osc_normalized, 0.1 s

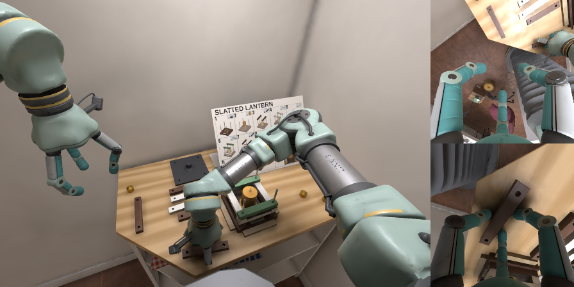R 358 -98 16, 0 0 -100, 98 -18 0, 43, tips 0 -30 147, 26 15 146, -25 15 146. L 451 109 316, 0 0 -100, 0 -100 0, 63, tips 0 40 147, 35 -20 147, -34 -20 147. Base. Camera 107 -31 602, 74 -29 -61, -36 -93 0

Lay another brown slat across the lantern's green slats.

[0.000, 0.000, 0.000, 0.000, 0.000, 0.000, 0.66, 0.000, 0.000, 0.000, 0.000, 0.000, 0.000, 0.000, 0.000, 0.000, 0.000, 0.000, 0.000, 0.000, 0.000, 0.000, 0.10, 0.000, 0.000, 0.000, 0.000, 0.000, 0.000, 0.000, 0.000, 0.000, 0.000, 0.000, 0.000]
